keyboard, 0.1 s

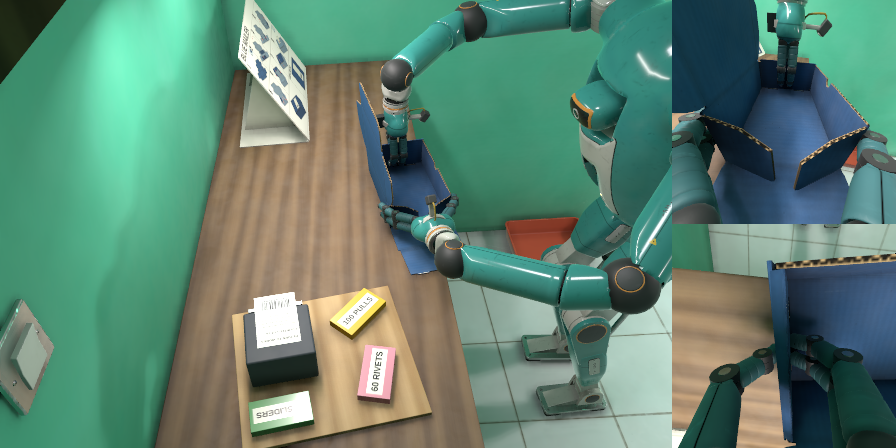R 98 877 1188, -1 100 4, 17 4 -98, 3, tips 0 -8 144, 12 12 145, -12 12 145. L 135 858 981, -18 23 96, 98 -2 19, 126, tips 0 82 141, 12 -82 142, -12 -78 143. Base. Camera 907, -4 68 73, 100 6 0

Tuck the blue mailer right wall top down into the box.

R> x3 thumb 0 -4 2 index 0 3 1 middle 0 2 1
